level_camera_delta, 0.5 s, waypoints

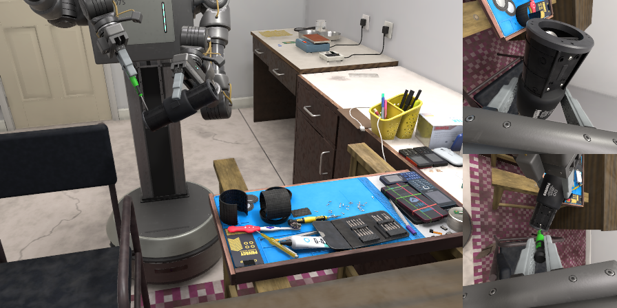R -281 306 1093, 42 82 -38, 36 -53 -77, 16. L -138 376 1041, -12 65 -75, -36 -74 -57, 69. Camera 611, -1 46 89, 100 3 0

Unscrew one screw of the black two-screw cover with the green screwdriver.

R500500498552609448484 L500499501500500500481
